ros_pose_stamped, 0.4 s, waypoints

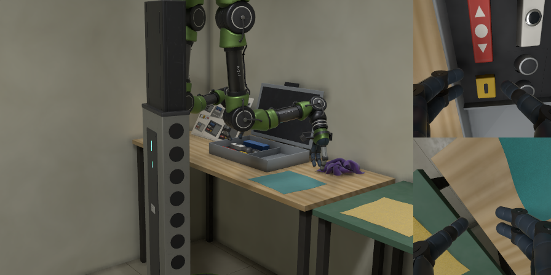R 429 -313 133, 0 1 -100, 26 97 1, 34, tips 0 -26 146, 12 25 146, -12 25 146. L 397 359 114, 0 1 -100, 100 4 0, 47, tips 0 33 146, 12 -31 147, -12 -31 147. Base. Camera -834 -1946 712, 41 88 -23, 91 -42 0
right_pose: {position: {x: 0.4292, y: -0.3131, z: 0.1330}, orientation: {x: 0.131, y: 0.991, z: 0.003, w: 0.002}}
right_gripper: {position: 0.0343}
right_thumb: {thumb_x: 0.0000, thumb_y: -0.0261, thumb_z: 0.1455}
right_index: {index_x: 0.0115, index_y: 0.0252, index_z: 0.1464}
right_middle: {middle_x: -0.0115, middle_y: 0.0252, middle_z: 0.1464}
left_pose: {position: {x: 0.3975, y: 0.3587, z: 0.1141}, orientation: {x: -0.692, y: -0.722, z: -0.004, w: 0.003}}
left_gripper: {position: 0.0471}
left_thumb: {thumb_x: 0.0000, thumb_y: 0.0329, thumb_z: 0.1456}
left_index: {index_x: 0.0115, index_y: -0.0314, index_z: 0.1467}
left_middle: {middle_x: -0.0115, middle_y: -0.0313, middle_z: 0.1466}
base: {forward: 0.0000, left: 0.0000, turn_left: 0.000}

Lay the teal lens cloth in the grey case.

right_pose: {position: {x: 0.4292, y: -0.3133, z: 0.1330}, orientation: {x: 0.131, y: 0.991, z: 0.004, w: 0.002}}
right_gripper: {position: 0.0354}
right_thumb: {thumb_x: 0.0000, thumb_y: -0.0269, thumb_z: 0.1457}
right_index: {index_x: 0.0115, index_y: 0.0258, index_z: 0.1465}
right_middle: {middle_x: -0.0115, middle_y: 0.0258, middle_z: 0.1465}
left_pose: {position: {x: 0.4244, y: 0.1796, z: 0.1235}, orientation: {x: -0.851, y: -0.525, z: -0.001, w: -0.001}}
left_gripper: {position: 0.0467}
left_thumb: {thumb_x: 0.0000, thumb_y: 0.0328, thumb_z: 0.1457}
left_index: {index_x: 0.0115, index_y: -0.0316, index_z: 0.1468}
left_middle: {middle_x: -0.0115, middle_y: -0.0308, middle_z: 0.1467}
base: {forward: -0.0001, left: 0.0001, turn_left: 0.000}
